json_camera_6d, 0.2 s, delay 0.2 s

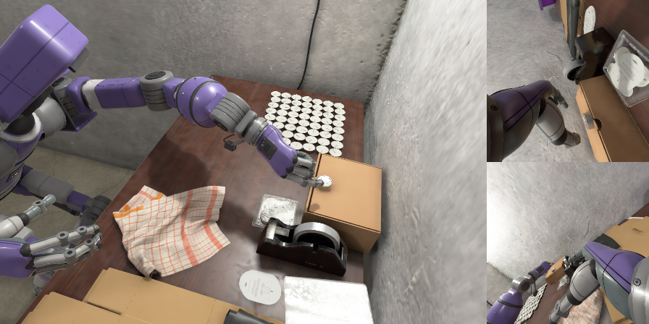R -280 88 496, 55 -41 73, 83 38 -41, 96, tips 15 -12 123, 21 106 124, 4 106 125, -13 107 122. L 153 19 685, 89 25 39, -15 -64 75, 38, tips 15 -11 124, 15 -83 125, 6 -43 75, -10 -40 66. Camera 607, 4 -73 -68
{"right": {"position": [-0.280, 0.088, 0.496], "rotation": [0.107, -0.827, -0.552, 0.830, 0.381, -0.409], "gripper": 0.096, "thumb": [0.015, -0.012, 0.123], "index": [0.021, 0.106, 0.124], "middle": [0.004, 0.106, 0.125], "ring": [-0.013, 0.107, 0.122]}, "left": {"position": [0.153, 0.019, 0.685], "rotation": [-0.435, 0.724, 0.535, -0.147, -0.644, 0.751], "gripper": 0.038, "thumb": [0.015, -0.011, 0.124], "index": [0.015, -0.083, 0.125], "middle": [0.006, -0.043, 0.075], "ring": [-0.010, -0.040, 0.066]}}

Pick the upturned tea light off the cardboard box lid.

{"right": {"position": [-0.280, 0.088, 0.496], "rotation": [0.107, -0.827, -0.552, 0.830, 0.380, -0.409], "gripper": 0.096, "thumb": [0.015, -0.012, 0.123], "index": [0.021, 0.106, 0.124], "middle": [0.004, 0.106, 0.125], "ring": [-0.013, 0.107, 0.122]}, "left": {"position": [0.178, 0.041, 0.711], "rotation": [-0.434, 0.724, 0.535, -0.147, -0.643, 0.751], "gripper": 0.029, "thumb": [0.015, -0.016, 0.124], "index": [0.015, -0.077, 0.125], "middle": [0.006, -0.043, 0.073], "ring": [-0.010, -0.041, 0.066]}}
